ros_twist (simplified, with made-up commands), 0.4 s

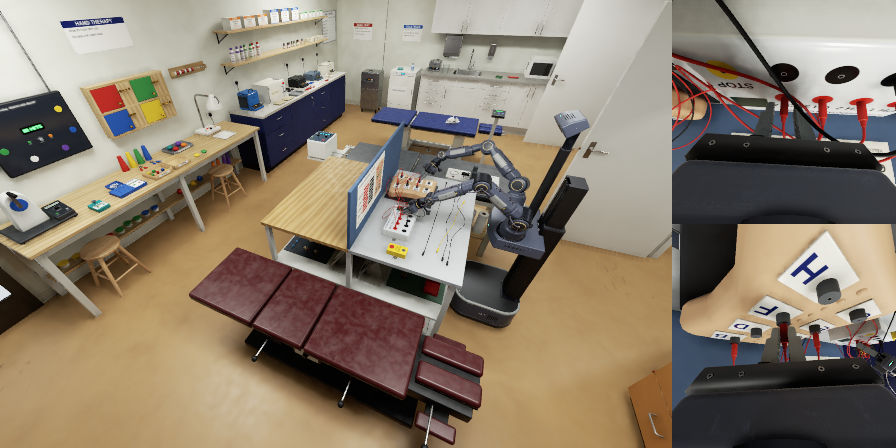R 716 -222 115, 48 50 -72, -71 70 1, 11. L 731 224 86, 69 -5 -72, 8 100 0, 26. Base. Camera 474 1802 1270, 34 -69 -64, -90 -43 -2

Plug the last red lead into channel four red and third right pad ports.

right_twist: {linear: {x: 0.000, y: 0.000, z: 0.000}, angular: {x: 0.00, y: 0.00, z: 0.00}}
right_gripper: {position: 0.026}
left_twist: {linear: {x: 0.000, y: 0.000, z: 0.000}, angular: {x: 0.00, y: 0.00, z: 0.00}}
left_gripper: {position: 0.026}
cmd_vel: {linear: {x: 0.000, y: 0.000}, angular: {z: 0.000}}
